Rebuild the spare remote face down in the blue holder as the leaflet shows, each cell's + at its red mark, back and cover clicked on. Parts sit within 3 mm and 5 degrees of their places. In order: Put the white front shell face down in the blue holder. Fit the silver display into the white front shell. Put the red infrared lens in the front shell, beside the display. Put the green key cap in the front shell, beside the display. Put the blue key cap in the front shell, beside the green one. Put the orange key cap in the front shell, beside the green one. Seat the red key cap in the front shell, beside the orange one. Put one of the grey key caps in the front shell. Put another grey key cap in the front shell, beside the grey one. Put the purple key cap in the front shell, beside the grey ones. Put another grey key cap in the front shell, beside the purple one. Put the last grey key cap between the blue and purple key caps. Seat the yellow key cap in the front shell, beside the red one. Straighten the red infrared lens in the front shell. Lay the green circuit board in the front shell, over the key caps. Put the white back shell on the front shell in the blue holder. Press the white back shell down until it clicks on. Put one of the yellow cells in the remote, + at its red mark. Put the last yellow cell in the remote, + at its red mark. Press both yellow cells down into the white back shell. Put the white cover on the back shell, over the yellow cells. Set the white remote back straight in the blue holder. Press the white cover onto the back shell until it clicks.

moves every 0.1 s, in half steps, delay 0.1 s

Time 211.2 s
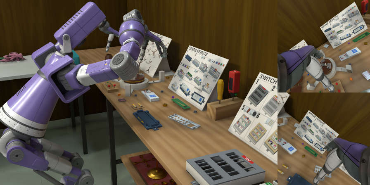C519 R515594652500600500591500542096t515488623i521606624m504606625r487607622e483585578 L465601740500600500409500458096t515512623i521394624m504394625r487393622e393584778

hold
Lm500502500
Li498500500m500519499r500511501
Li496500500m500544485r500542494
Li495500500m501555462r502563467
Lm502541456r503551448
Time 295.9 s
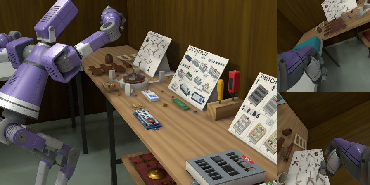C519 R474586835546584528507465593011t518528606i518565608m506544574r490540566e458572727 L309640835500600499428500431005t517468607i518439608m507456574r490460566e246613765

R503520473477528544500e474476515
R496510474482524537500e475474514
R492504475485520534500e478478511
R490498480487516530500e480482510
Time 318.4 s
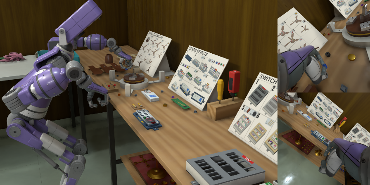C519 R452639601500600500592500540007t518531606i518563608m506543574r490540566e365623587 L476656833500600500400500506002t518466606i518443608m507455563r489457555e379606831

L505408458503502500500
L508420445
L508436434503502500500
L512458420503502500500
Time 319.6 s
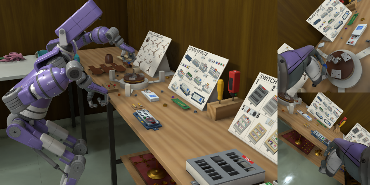C519 R452639601500600500592500540007t518531606i518563608m506543574r490540566e365623587 L484636779501600508401500510002t518466606i518443608m507455563r489457555e405600829

L517502389503502500500
L515500388503504500500e599474455
L515500390504504499500e597470447
L515500390504502499500
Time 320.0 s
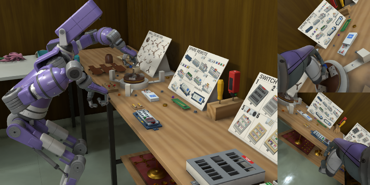C519 R452639601500600500592500540007t518531606i518563608m506543574r490540566e365623587 L487636756501599511401500512002t518466606i518443608m507455563r489457555e425596820

L515500388504502499500
L515500390503502500500
L515500388504504499500e584476410
L515500390
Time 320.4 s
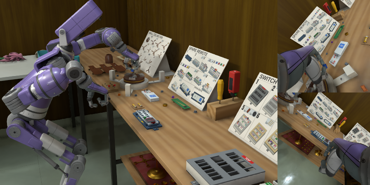C519 R452639601500600500592500540007t518531606i518563608m506543574r490540566e365623587 L490636733502599514401500514002t518466606i518443608m507455563r489457555e444591803

L514500392504502499500
L514510395504502499500
L513520400504504499500e549500401
L511528413e536504414
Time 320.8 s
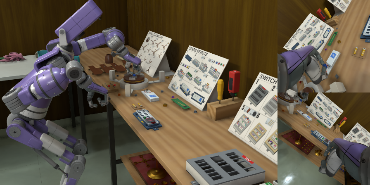C519 R452639601500600500592500540007t518531606i518563608m506543574r490540566e365623587 L493638711502598517401499516002t518466606i518443608m507455563r489457555e456590782

L509530431501502499500e525506432
L507530451
L505526469501502499500
L502518485
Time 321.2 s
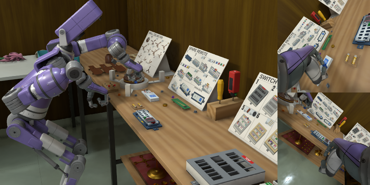C519 R452639601500600500592500540007t518531606i518563608m506543574r490540566e365623587 L494644700503598519401500517002t518466606i518443608m507455563r489457555e460591771

hold
Lt500493497i502509495
hold
hold
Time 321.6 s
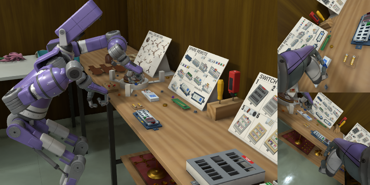C519 R452639601500600500592500540007t518531606i518563608m506543574r490540566e365623587 L494645699503598519401500517002t518466607i519444608m507455563r489457555e461592770

hold
B499497502
B499494503
B499491505
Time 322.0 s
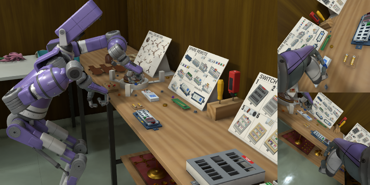C519 R452639601500600500591500541007t518531606i518563608m506543574r490540566e365623586 L494645699503598519401500516002t518466607i519444608m507455563r489457555e460592770

B498489506
L500500500 B497487508
B497484509
B497481511
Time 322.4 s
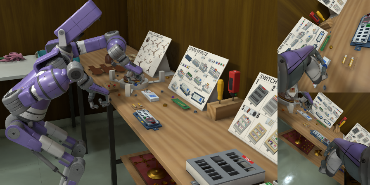C519 R454639597500600500591500542007t518531606i518563608m506543574r490540566e367623580 L493644696503598519401500514002t518466607i519444608m507455563r489457555e458592766

B497478512
B496475513
B495473515
B495471516
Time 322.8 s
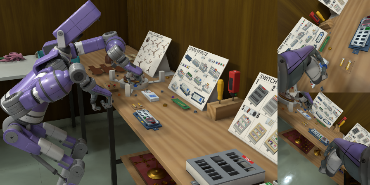C519 R457639590500600500589500546007t518531606i518563608m506543574r490540566e371623570 L493645691502598519401500511002t518466607i519444608m507455563r489457555e455592759

B495469517
B495468517
B495466519
B494465520
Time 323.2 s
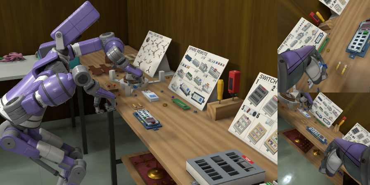C519 R462639582500600500586500550007t518531606i518563608m506543574r490540566e377623557 L493644684501598519400500506002t518466607i519444608m507455563r489457555e452592750

B494462521
B494461521
B494460522
B494460522
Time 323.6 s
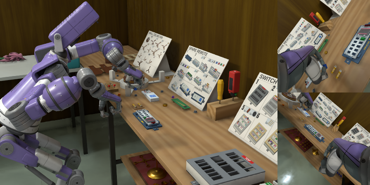C519 R469640571500600500583500555007t518531606i518563608m506543574r490540566e386623542 L493645675500598519400500500002t518466607i519444608m507455563r489457555e448592739

B493459523
B493458523
B493458523
B494458523
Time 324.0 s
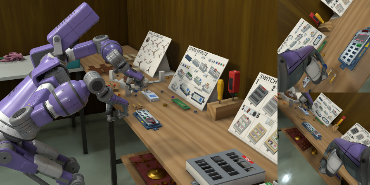C519 R477639561500600500579500561007t518531606i518563608m506543574r490540566e396623526 L494644666499598519400500493002t518466607i519444608m507455563r489457555e445592727

B494459523
B493458523
B493458523
B494459522
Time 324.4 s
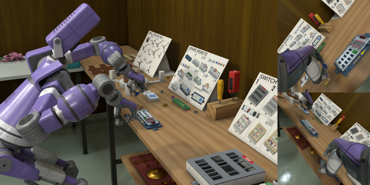C519 R485639551500600500575500566007t518531606i518563608m506543574r490540566e407623510 L495644657497598519401500486002t518466607i519444608m507455563r489457555e442592714

B494461522
B494462521
B494463520
B494463520
